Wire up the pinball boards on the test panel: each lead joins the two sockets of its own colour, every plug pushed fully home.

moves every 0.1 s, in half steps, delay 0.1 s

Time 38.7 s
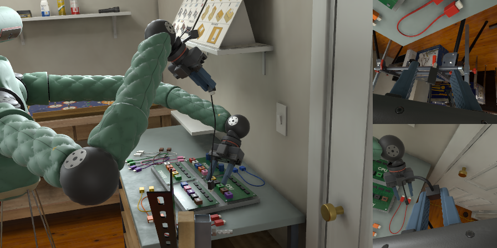C517 R517569564563575520566462436019e447586448 L518654582459570442582500442051e446591697

hold
hold
hold
L499496502
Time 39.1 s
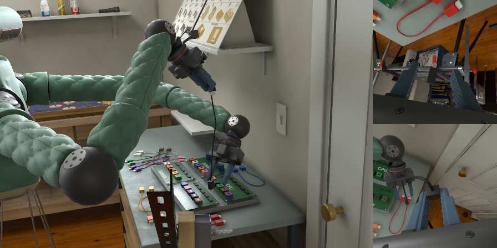C517 R517569564563575520566462436019e447586448 L518654582459570442582500442051e446591696

hold
hold
hold
L494498500501496496500
L491498497502492494497
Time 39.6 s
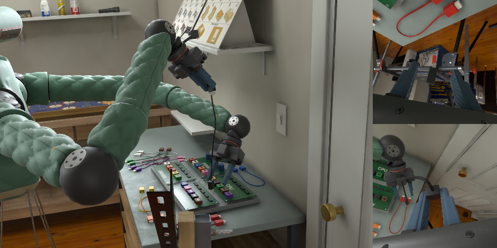C517 R517569564563575520566462436019e447586448 L519654582459571442582500443051e446591697

L486496491503488492500e499490502
Re499502497 L483496483503484491494
L482496479503486491500
L484498475502492494497
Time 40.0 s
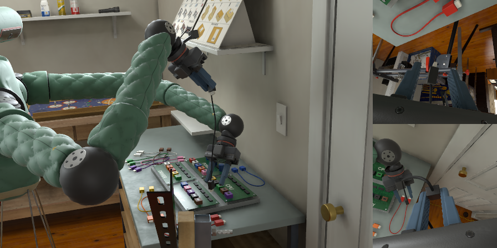C517 R517569564563575520566462436019e447586448 L517654579468574440586496450043e445587701

L485500477
L488498485500498500496
L494498494
L496496499498500499500
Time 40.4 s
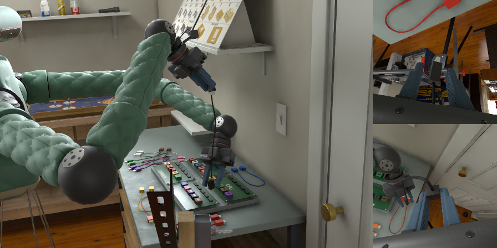C517 R517569564563575520566462436019e447585448 L514655574473575440588495454036e445585700

L496496501
L495496502
L496496501500500500464
R496496501
